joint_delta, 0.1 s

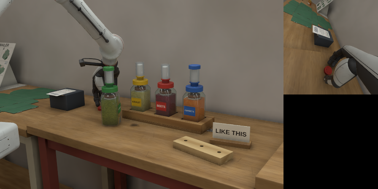R joints 26 38 96 44 47 -116, 677 -155 24, 2 1 -100, 82 57 2, 48, tips 21 32 177, 34 101 178, 9 101 178, -14 57 94, -30 56 85. Torso joints 517. Base. Camera -568 -695 393, 93 27 -24, 27 -96 -3

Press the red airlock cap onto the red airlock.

R500507500509495491499t500500500m500500501r500500499l500500500 B500500500
